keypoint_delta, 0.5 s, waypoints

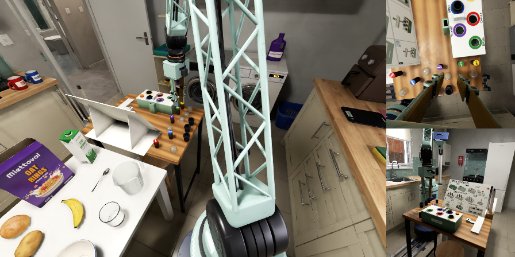R -88 505 783, -2 100 1, 58 0 82, 46. Base. Camera 659, 0 69 73, 100 0 0

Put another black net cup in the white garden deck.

R572554454505500496505500496 B500500500
